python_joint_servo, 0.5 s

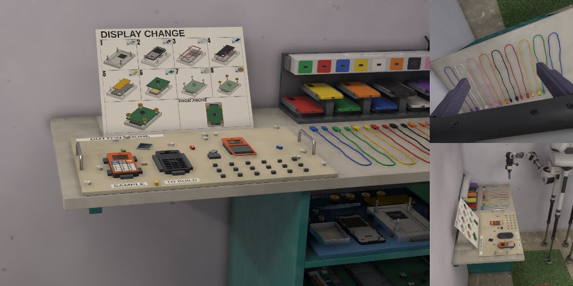R joints 66 111 -68 108 -63 103 -131, 654 -47 276, 0 0 -100, 0 100 0, 110. Torso joints 645. Base. Camera -925 797 633, 93 -15 -33, -15 -99 3
arm.servo_j([1.156, 1.934, -1.188, 1.893, -1.094, 1.791, -2.280])
arm.gripper.move(0.110)
torso.move(0.645)
base.move(0.000, 0.000, 0.000)

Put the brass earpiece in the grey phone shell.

arm.servo_j([1.149, 1.935, -1.193, 1.889, -1.096, 1.790, -2.278])
base.move(0.011, 0.008, 0.036)
